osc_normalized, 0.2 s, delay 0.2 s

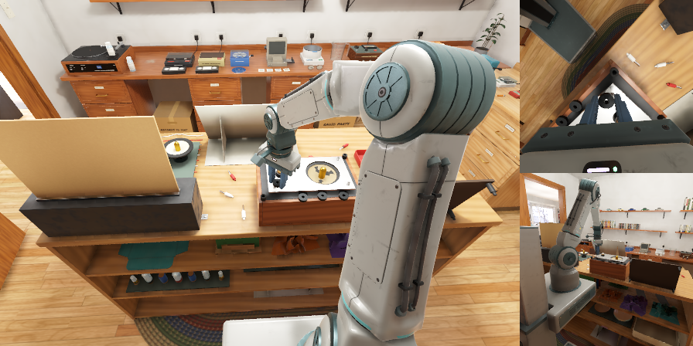R 508 68 190, 1 0 -100, 66 75 0, 28. Base. Head -3 45. Camera -6 148 737, 71 -4 -70, -5 -100 0

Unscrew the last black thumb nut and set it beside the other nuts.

[-0.031, -0.020, -0.001, 0.003, 0.008, -0.668, 1.00, 0.000, 0.000, 0.000, 0.000, 0.000]
